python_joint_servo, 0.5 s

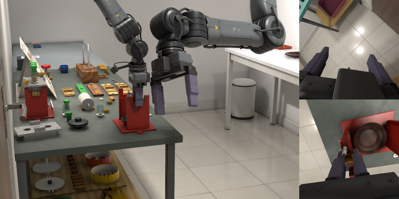R joints 67 19 -126 102 -50 -29 6, 277 -98 119, 0 1 -100, -29 -96 0, 21. L joints 12 26 0 92 -1 -92 13, 527 493 289, 18 44 -88, 29 -88 -38, 94. Torso joints 670. Base. Camera 1136 1326 593, -52 -81 -27, -84 54 0
right.servo_j([1.170, 0.331, -2.198, 1.778, -0.874, -0.511, 0.103])
right.gripper.move(0.021)
left.servo_j([0.201, 0.450, 0.003, 1.598, -0.022, -1.600, 0.235])
left.gripper.move(0.094)
torso.move(0.670)
base.move(0.000, 0.000, 0.000)

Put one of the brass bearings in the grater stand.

right.servo_j([1.168, 0.331, -2.199, 1.775, -0.872, -0.511, 0.101])
right.gripper.move(0.036)
